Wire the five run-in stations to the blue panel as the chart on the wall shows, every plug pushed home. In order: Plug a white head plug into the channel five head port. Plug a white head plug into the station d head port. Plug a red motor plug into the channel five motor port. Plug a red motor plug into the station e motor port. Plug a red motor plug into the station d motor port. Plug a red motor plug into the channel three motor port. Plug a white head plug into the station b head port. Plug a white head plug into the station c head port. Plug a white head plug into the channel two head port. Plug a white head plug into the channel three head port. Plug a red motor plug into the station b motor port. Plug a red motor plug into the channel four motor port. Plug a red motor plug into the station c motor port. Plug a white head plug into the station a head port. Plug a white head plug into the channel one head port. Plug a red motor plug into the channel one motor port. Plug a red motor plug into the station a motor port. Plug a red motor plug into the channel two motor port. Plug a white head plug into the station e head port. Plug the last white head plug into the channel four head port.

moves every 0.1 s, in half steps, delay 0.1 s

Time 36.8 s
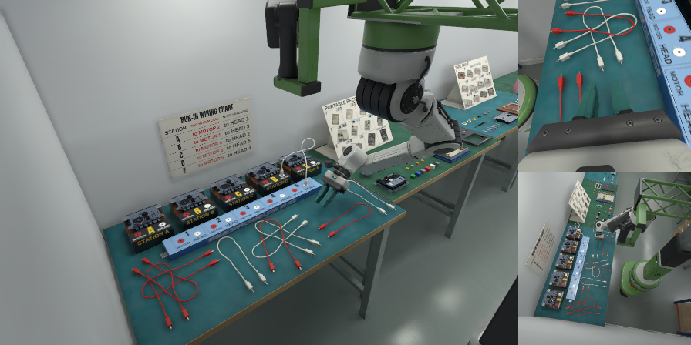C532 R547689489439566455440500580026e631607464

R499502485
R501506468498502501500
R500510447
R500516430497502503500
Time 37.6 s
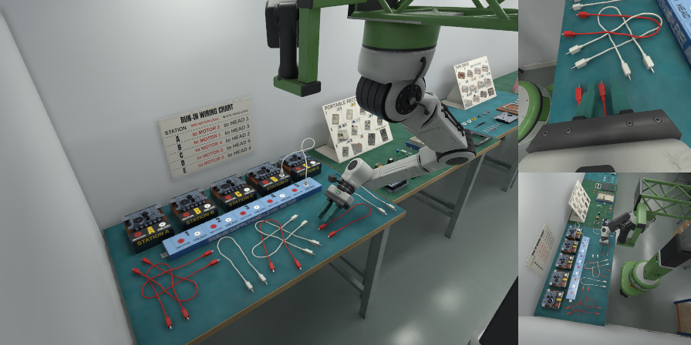C532 R546695469437563455442500582026e635611451

R501524491
R502516499
R500508500
R500504500
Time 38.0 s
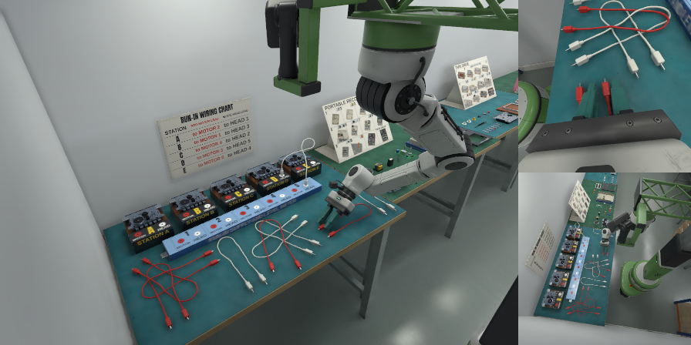C532 R546699468437563455442500582026e634613450

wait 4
R500498500500500500474
hold
R500500500
hold
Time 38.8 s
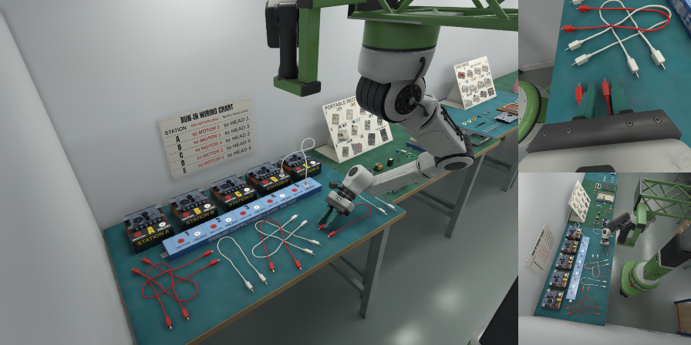C532 R546699468437563455442500582026e634613450

hold
hold
hold
hold
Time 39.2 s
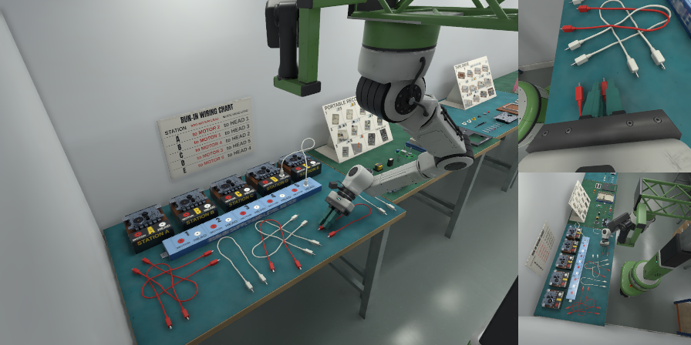C532 R546699468437563455442500582012e634613450

R500498500
R500494500
R499478503501500497500
R498456505504498494500e519472512
R495430515510494486500
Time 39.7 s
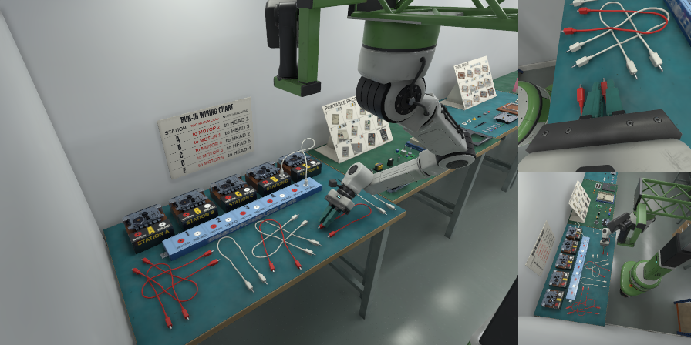C532 R546694469438565456442500581012e636610452

R488408526519492476500
R483394536526490467500
R479386542530488461500e482362630
R476388549534486460500e450358636
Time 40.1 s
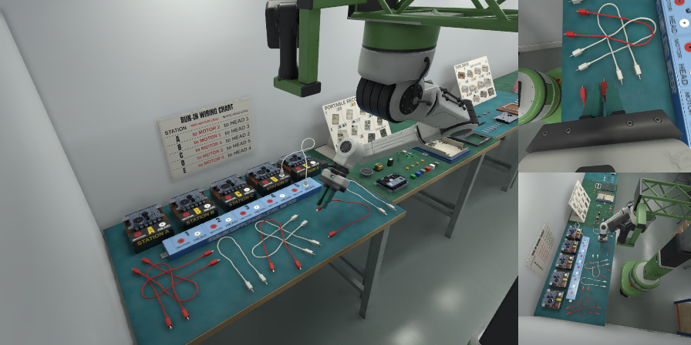C532 R543673476459584466436500577012e637586473

R473398555536486459500e423368626
R469420567536486459500
R461450585539488460500
R451474599541488461500
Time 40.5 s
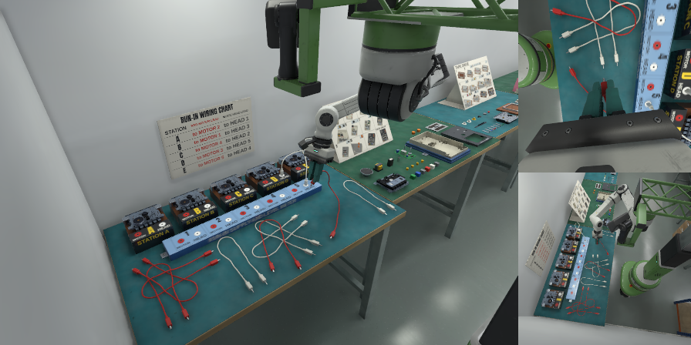C532 R536656490489599488428500570012e617561498

R448490609542488463500
R451508605542488463500
R458528590543486465500
R471556566544486464500
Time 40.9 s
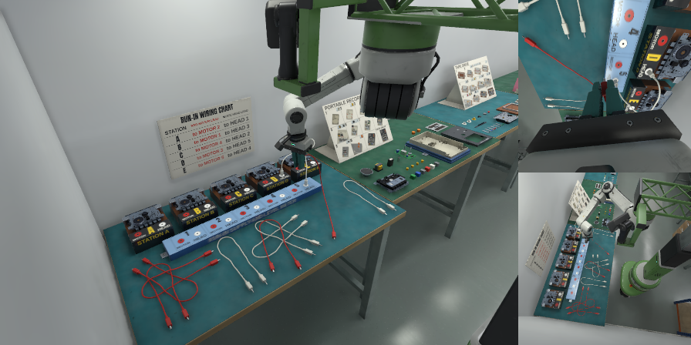C532 R526657512515597519422500562012e586555511

R484588542545488466500
R494604524540488470500e380586497
R502604512534490477500
R507586508524492483500
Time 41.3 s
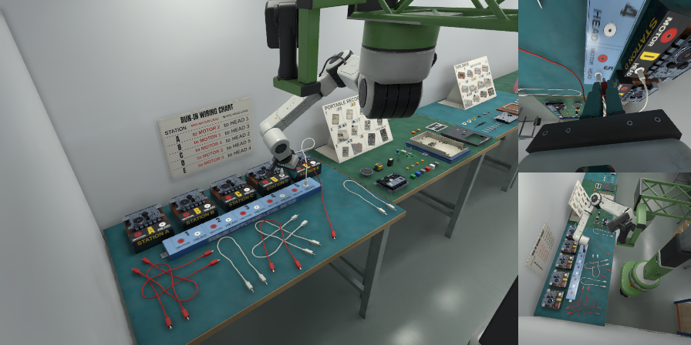C532 R523676519531582547417499556012e560570511

R509562507514496491500
R511540507505498496500
R508522504
R504510500
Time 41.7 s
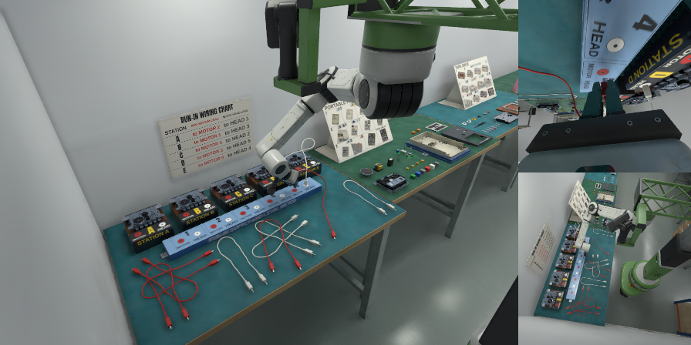C532 R524686520534578553416500554012e555577509

hold
hold
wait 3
R498506501
R498512501
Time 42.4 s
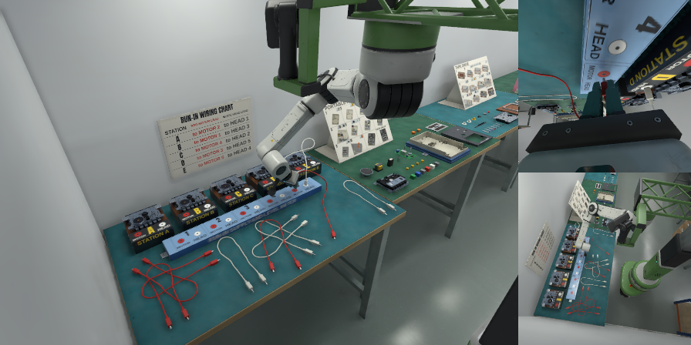C532 R524686520534578553416500554012e555578509

R498518501
R501520502
R501522502498500501500
R501524504497500503500
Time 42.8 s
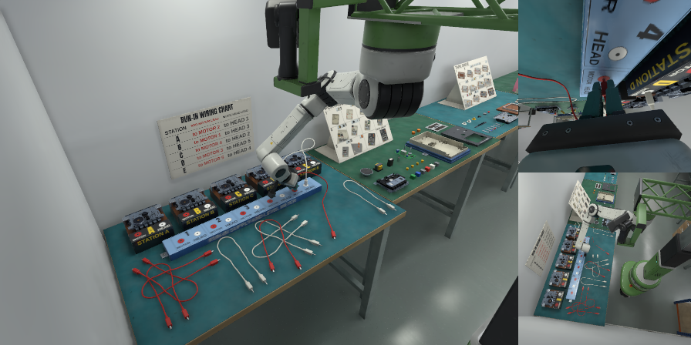C532 R524689520534577553416500554012e554580508

R503522503
hold
R501508502
R500504500500500500500
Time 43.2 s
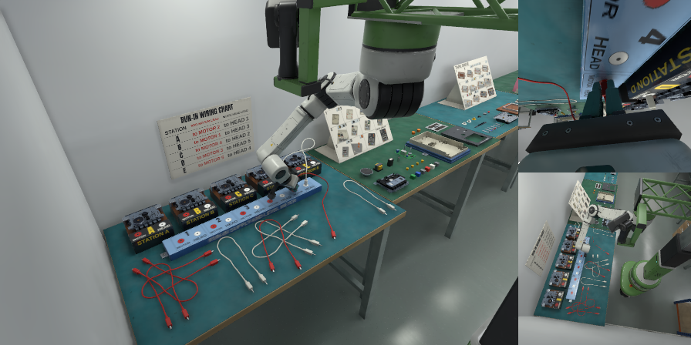C532 R524691520534578553416500554012e554581508

R500502500
R500502500
hold
hold
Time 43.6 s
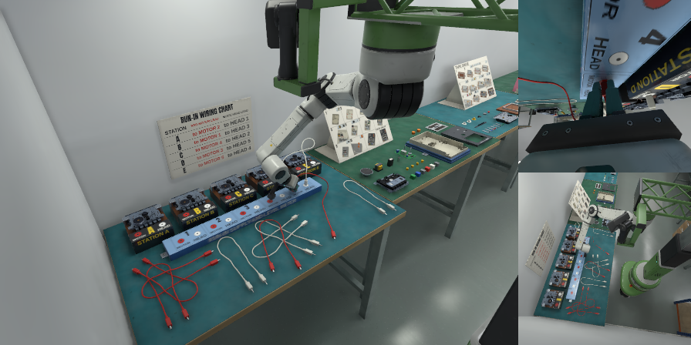C532 R524691520534577553416500554012e553581508

R500502500498500501514
hold
hold
hold
hold
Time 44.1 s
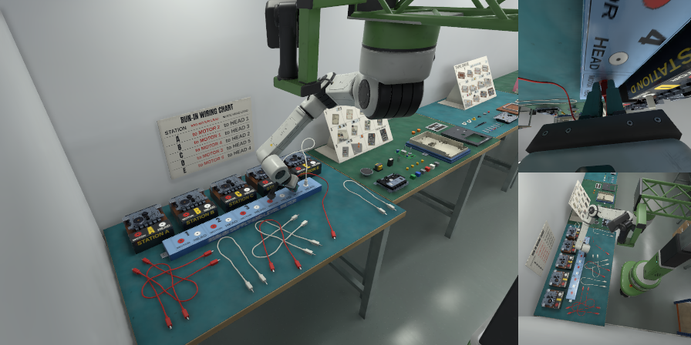C532 R524691520534578553416500554023e554581508

hold
R499496498
R498492494
R490480484
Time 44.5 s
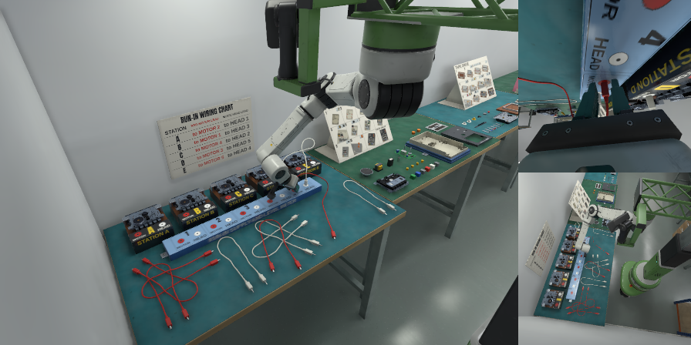C532 R524690520534578553416500554026e554581508

R481460473
R475442460e489472506
R472432448500498500500
R480438439494492502500
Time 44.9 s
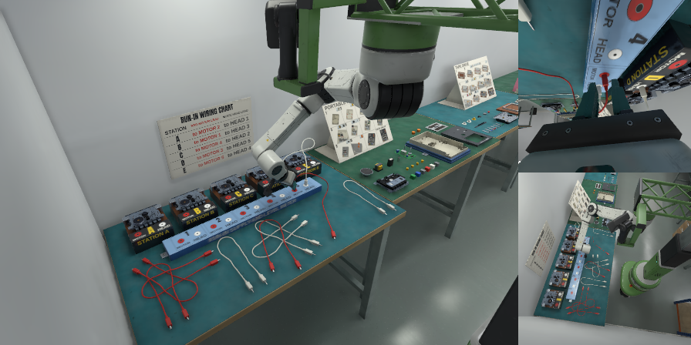C532 R519679512533578553415500553026e551575509

R492458433488484507500
R511480426478474510500
R526498420471464513500
R535510415464460513500
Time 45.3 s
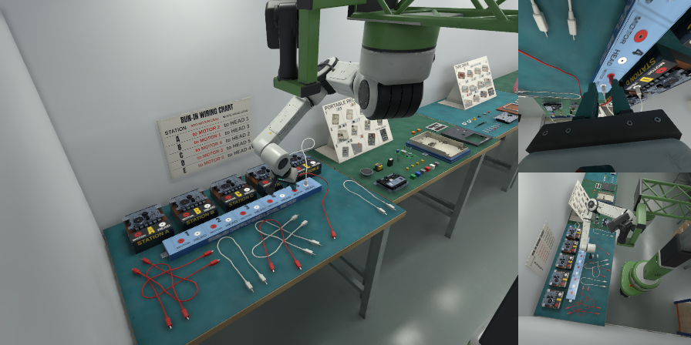C532 R520674496518587545407500537026e557568511

R537514414464458511500
R538514413462458507500e559488504
R538512413459458504500e558492500
R539514415460458500500e564502500
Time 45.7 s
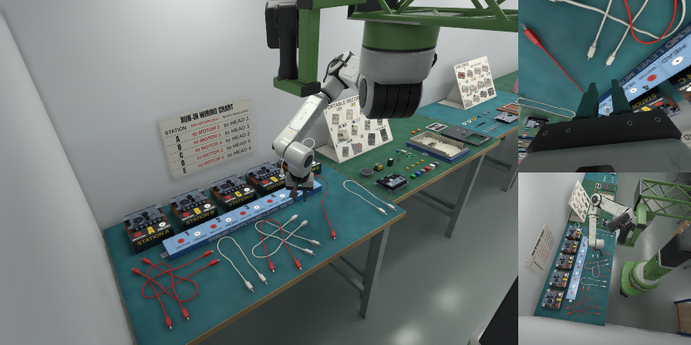C532 R528677478502597522400500506026e569566512

R537516416459458498500e564518494
R535524421460458496500e560532491
R531532429464460494500e545540490
R525536442468466493500e531548486
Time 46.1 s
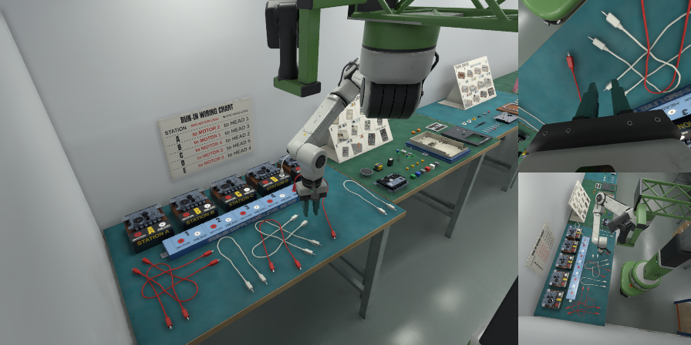C532 R536682461502600494403501475026e581572510

R517534460476474494500e521544488
R511524477485484495500e517536489
R505510490493492498500e518522491
Re516514492
